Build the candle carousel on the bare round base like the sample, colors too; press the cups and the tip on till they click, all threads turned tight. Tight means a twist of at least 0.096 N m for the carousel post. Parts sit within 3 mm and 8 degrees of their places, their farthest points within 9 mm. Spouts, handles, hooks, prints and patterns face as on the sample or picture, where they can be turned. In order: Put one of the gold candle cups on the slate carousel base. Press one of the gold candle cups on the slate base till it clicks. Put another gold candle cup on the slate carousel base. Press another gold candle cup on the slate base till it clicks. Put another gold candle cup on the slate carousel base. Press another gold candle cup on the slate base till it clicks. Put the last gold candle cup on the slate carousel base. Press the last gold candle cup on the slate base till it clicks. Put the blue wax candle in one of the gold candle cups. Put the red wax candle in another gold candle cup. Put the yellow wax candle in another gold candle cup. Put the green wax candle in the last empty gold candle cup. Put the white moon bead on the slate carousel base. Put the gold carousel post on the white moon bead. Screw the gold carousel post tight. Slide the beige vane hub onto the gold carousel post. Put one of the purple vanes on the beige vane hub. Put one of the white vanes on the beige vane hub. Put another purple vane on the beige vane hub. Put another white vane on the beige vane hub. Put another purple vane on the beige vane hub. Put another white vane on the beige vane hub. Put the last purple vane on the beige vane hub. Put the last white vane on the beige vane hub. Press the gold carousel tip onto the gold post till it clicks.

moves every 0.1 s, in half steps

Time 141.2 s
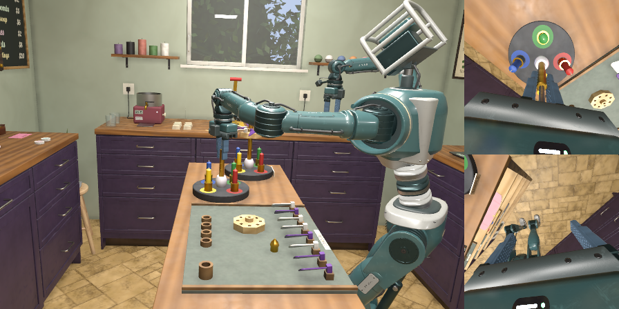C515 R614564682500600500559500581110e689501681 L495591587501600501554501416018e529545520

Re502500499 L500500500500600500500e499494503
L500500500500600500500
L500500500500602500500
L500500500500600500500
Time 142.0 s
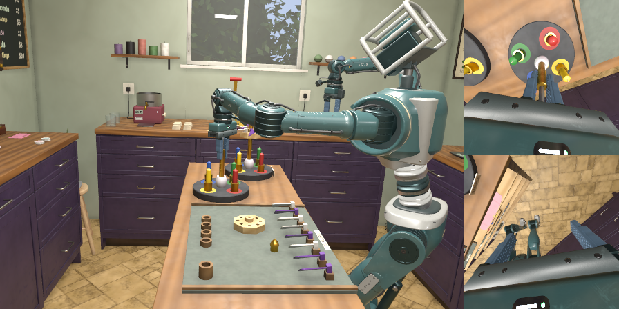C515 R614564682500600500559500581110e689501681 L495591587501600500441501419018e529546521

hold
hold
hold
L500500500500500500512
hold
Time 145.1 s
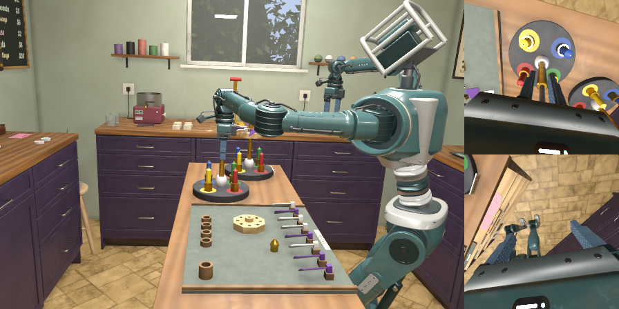C515 R614564682500600500559500581110e689501681 L496591587499600500487500599025e529545521

L500500500501392502500e500496500
L500500500500392500500
L501500502502392499500
L500500500500394500500
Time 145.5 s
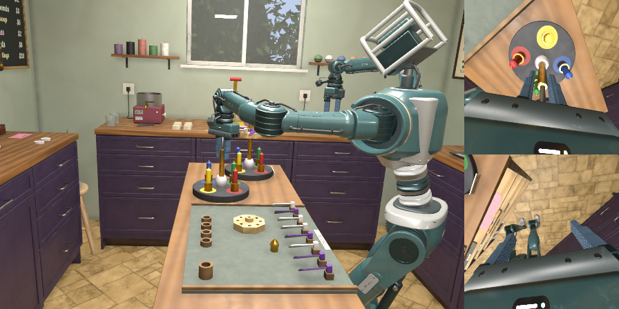C515 R614563682500600500559500581110e689501681 L496591587499600500427500568025e529545521

Re502500499 L500500500500408500500e501496502
L498500501500434500485
L500500500500486500500
L500500500500540500500
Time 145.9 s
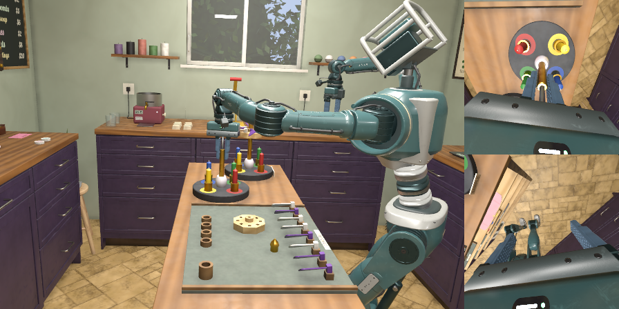C515 R614564682500600500559500581110e689501681 L495591587500600499402500520018e529545521

L503500501500580500500
L503500501500600500500
L503500501500608500500e501496494
L502500499500612500500
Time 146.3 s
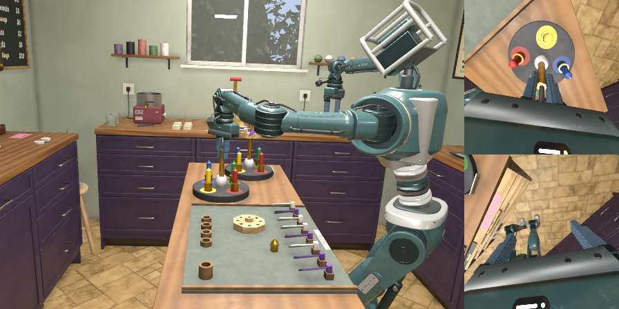C515 R614564682500600500559500581110e689501681 L495591587499600500434499575018e529545521

L502500499500612500500
L501500497500610500500
L501500497500610500500
L499500498500610500500e501496497
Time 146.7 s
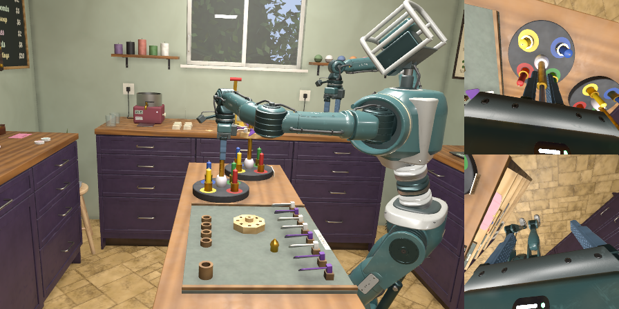C515 R614564682500600500559500581110e689501681 L496591587498600501508499600018e529546520

L502500499499610498500
L499500498500610500500
L500502500500612500500
L500502500500610500500e500498500
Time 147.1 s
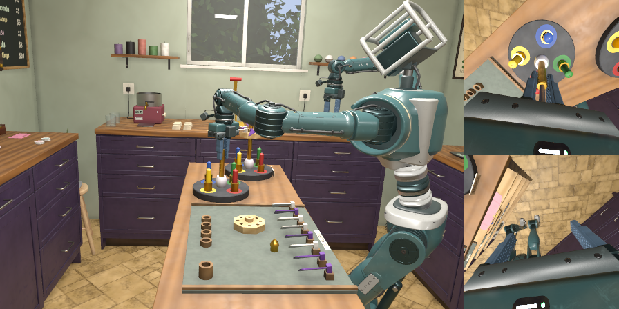C515 R614564682500600500559500581110e689501681 L496591587499600502577500564018e529546520

L500502500500610500500
L498502501500610500500
L499502503500612500500
Re502500499 L501502502500610500500e499496503
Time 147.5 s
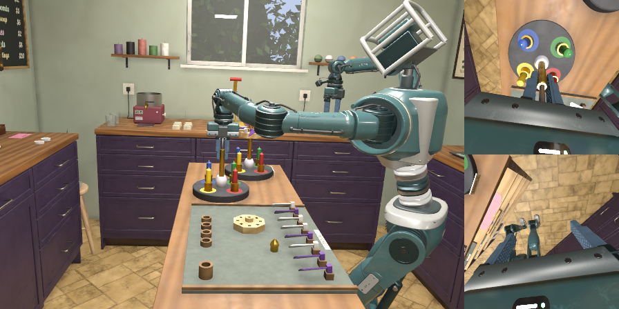C515 R614564682500600500559500581110e689501681 L495591587500600502600500491018e529546520

L500502500500612500500
L502502499500610500500
L503502501500610500500
L503502501500610500500
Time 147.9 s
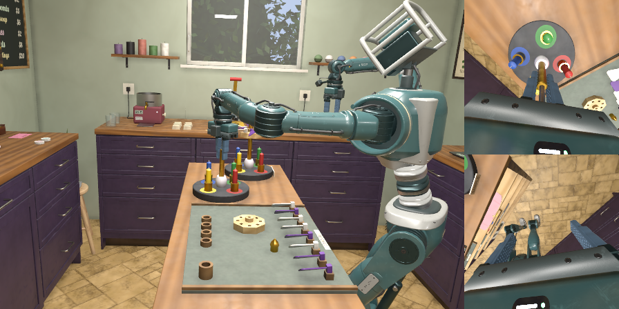C515 R614564682500600500559500581110e689501681 L495591587501600502563501423018e529545520

L502502499498612501500e501494502
L499502498498610501500
L499502498500610500500
L502502499499606498500
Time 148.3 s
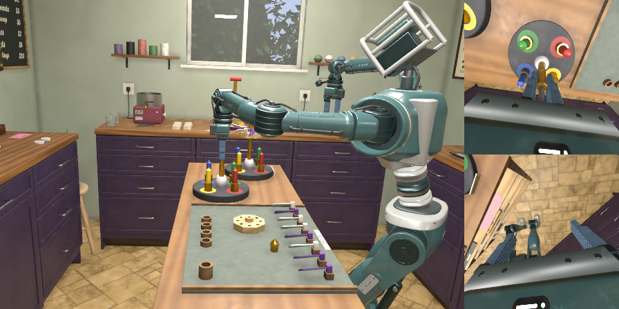C515 R614564682500600500559500581110e689501681 L495591587500600501489501401018e529545521

L503502501499594498500
L500502500500572500500
L500502500500542500500
L500502500500516500500
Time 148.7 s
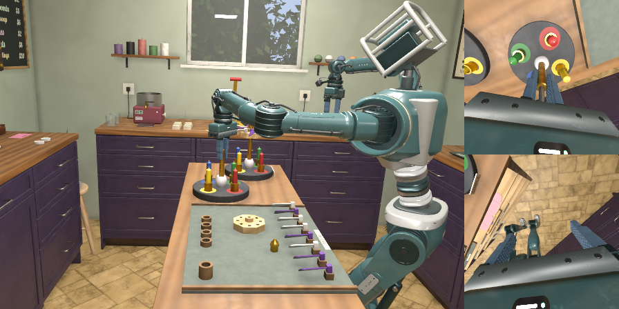C515 R614564682500600500559500581110e689501681 L495591587501600500443501418018e529546521

L500502500500504500500
hold
hold
L500502500500500500512
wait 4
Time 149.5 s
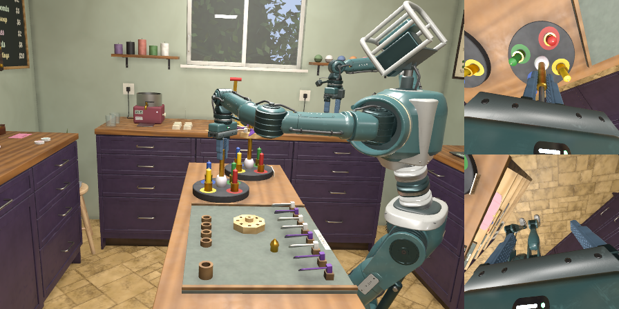C515 R614564682500600500559500581110e689501681 L495591587501600500440501420017e529546521

hold
hold
L500498500
hold
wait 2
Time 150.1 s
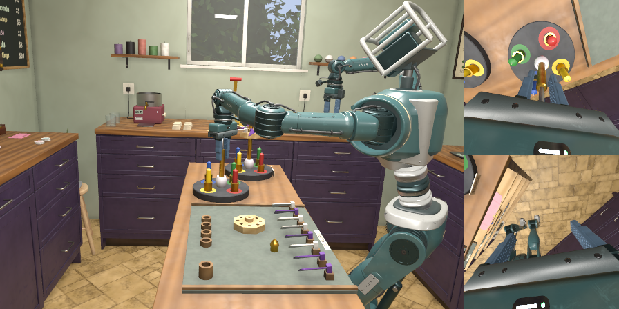C515 R614564682500600500559500581110e689501681 L495591587501600500440501420029e529546521

L500500500500474500496e500490500
L500500500500444500500
L500500500500418500500
L500502500500402500500
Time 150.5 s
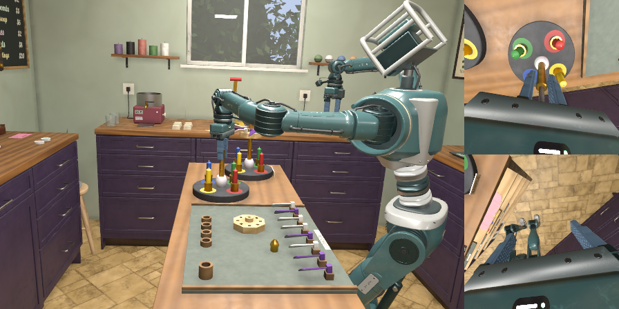C515 R614564682500600500559500581110e689501681 L495591587501600501471501404025e529545521

L499500498500394500500
L499500498500392500500e501498494
L500500500500392500500
L500500500500392500500
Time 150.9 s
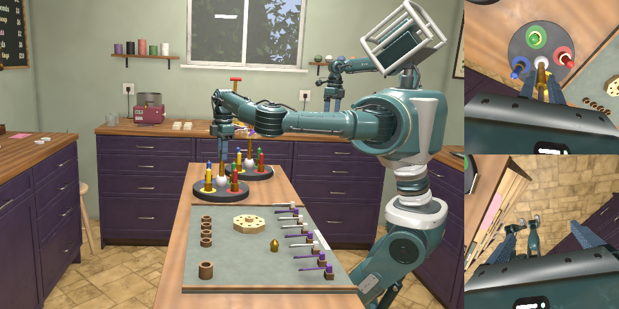C515 R614563682500600500559500581110e689501681 L495591587501600501547501412025e529545520

L500500500500390500500
L499500498500390500500e501496497
L502500499500392500500
L502500499500392500500
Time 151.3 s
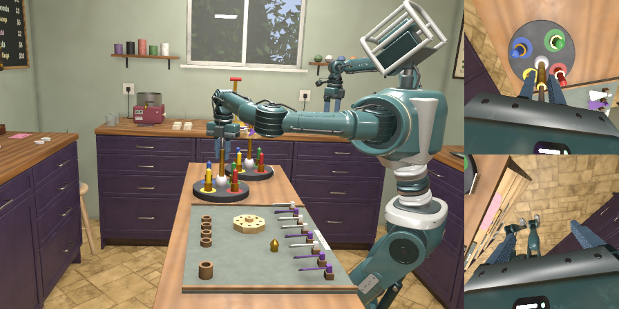C515 R614564682500600500559500581110e689501681 L495591587500600502596501472025e529545520

L500500500500390500500
L500500500500390500500e500498500
Re500506504 L501500502500392500500
L501500502500392500500
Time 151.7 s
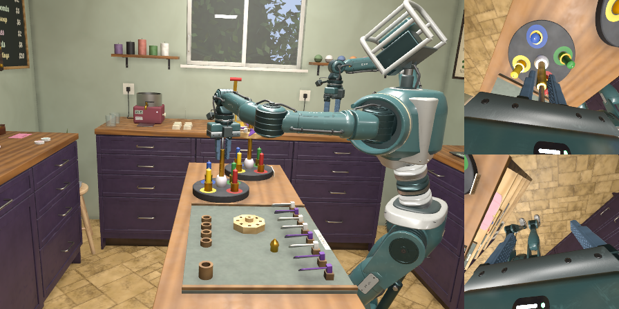C515 R614563682500600500559500581110e689501681 L495591587499600501592500540025e529545520

L500500500500392500500e499498503
L500500500500392500500
L502500499500392500500
L503500501500390500500e502496499
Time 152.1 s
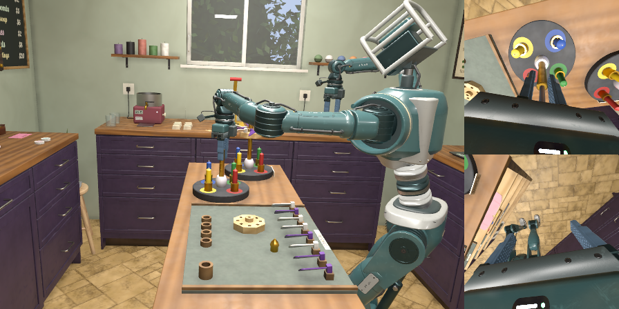C515 R614564682500600500559500581110e689501681 L496591587499600501527500596025e529545520

L501500502500390500500
L498500501501392502500
L500500500501392502500
L500500500500392500500
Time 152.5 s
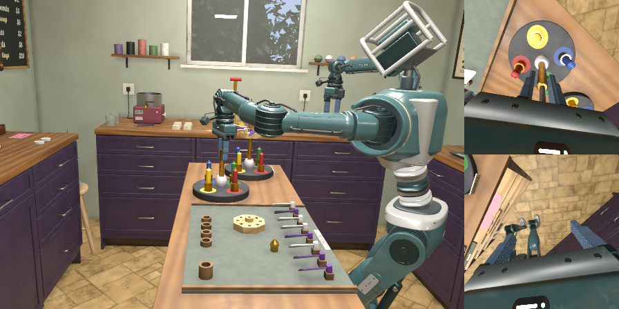C515 R614564682500600500559500581110e689502681 L496591587499600500459499591025e529545520

L500500500500392500500e499496506
L500500500500394500500
L500500500500408500500
L500500500500434500485
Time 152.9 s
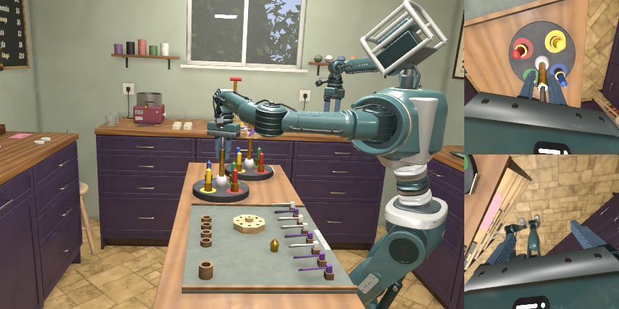C515 R614564682500600500559500581110e689502681 L496591587500600499404500530025e529545521

L498500501500486500500
L500500500500538500500
L503500501500578500500e501498497
L503500501502600499500
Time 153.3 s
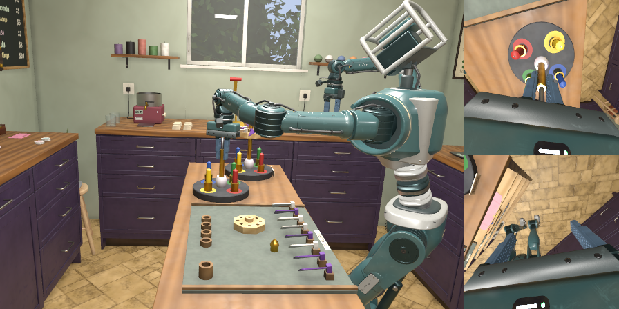C515 R614564682500600500559500581110e689502681 L495591587499600499410499544018e529545521

L504500502502612499500
L504500500500612500500e501496494
L503500498500612500500
L501500497500612500500
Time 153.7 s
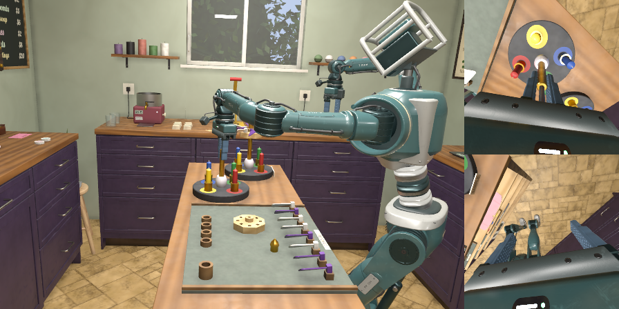C515 R614564682500600500559500581110e689502681 L495591587499600500468499595018e529545520

L501502497500612500500
L501502497500610500500e499500498
L501502497500610500500
L499502498500610500500
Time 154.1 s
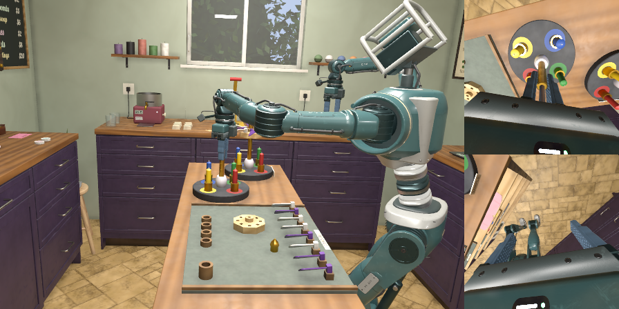C515 R614563682500600500559500581110e689501681 L496591587499600501537499593018e529545520

Re499502498 L499502498500610500500e500498500
L498502501500610500500
L500502500500610500500
L500502500500610500500
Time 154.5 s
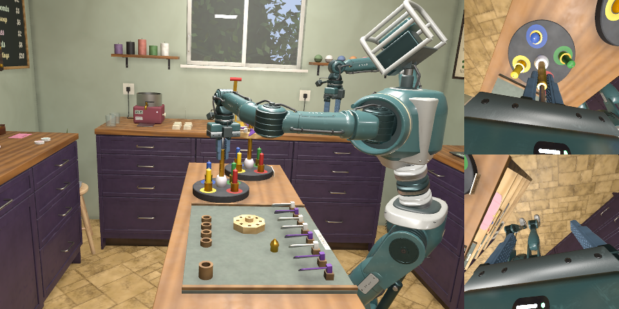C515 R614564682500600500559500581110e689501681 L495591587499600502592500539018e529545519

Re502500499 L501502502500612500500e499496503
L501502502500612500500
L502502503500612500500
L502502503500610500500
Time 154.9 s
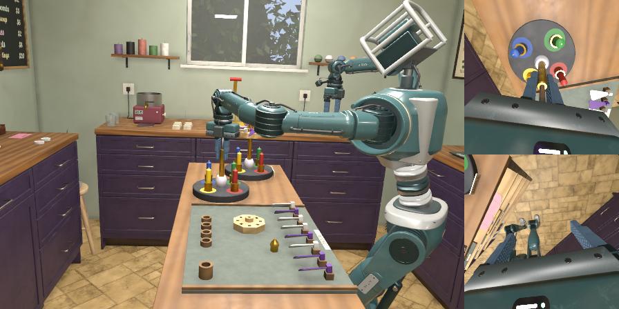C515 R614564682500600500559500581110e689501681 L495591587500600502588501453018e529545520

L503502501498610501500
L502502499500610500500e499496503
L502502499500610500500
L502502499500610500500
